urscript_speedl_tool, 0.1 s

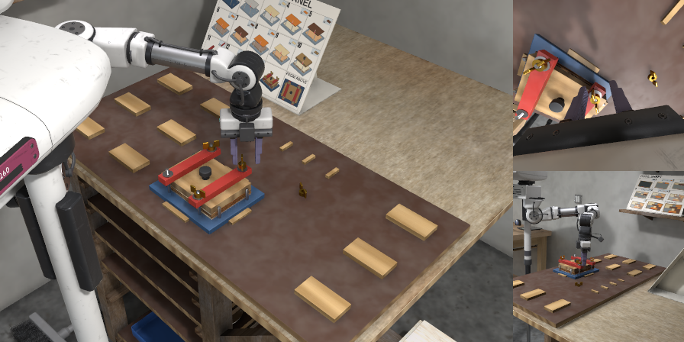R -21 863 1105, 0 100 0, 100 0 6, 40. Base. Camera 1837, 0 63 77, 100 0 0

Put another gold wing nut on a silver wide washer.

speedl(in_tool([0.000, 0.085, 0.001, 0.00, -0.01, -0.15]), a=5)
rq_move(162)
set_base([0.000, 0.000, 0.00])
